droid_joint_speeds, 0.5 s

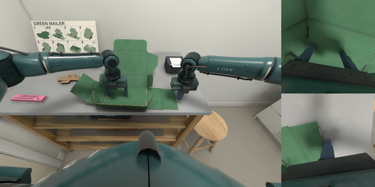R joints 93 38 -104 96 -91 80 -121, 480 -183 17, 1 -7 -100, -1 -100 7, 0. L joints 91 35 -102 93 90 -78 59, 486 149 15, 0 0 -100, 1 -100 0, 84. Torso joints 307. Base. Head 3 47. Camera 106 4 435, 68 4 -73, 5 -100 0

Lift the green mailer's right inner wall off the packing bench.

[0.01, -0.06, 0.02, -0.01, 0.01, 0.02, 0.05, 1.00, 0.00, 0.00, 0.00, 0.00, 0.00, 0.00, 0.00, 0.23, 0.000, 0.000, 0.000, 0.000, 0.00, 0.00]
